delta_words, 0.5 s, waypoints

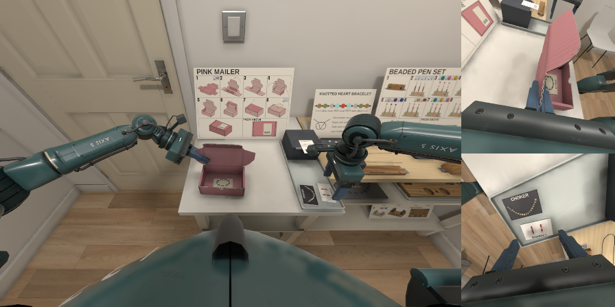R 323 421 270, 13 99 -4, 15 2 99, 79. L -84 394 356, 81 59 -6, -5 -3 -100, 2. Base. Head 0 46. Camera 476, 0 72 70, 100 0 0

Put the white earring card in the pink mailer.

R right 1 down 39 tipaway 0 L down 2 tipaway 0 close 2 B500500500
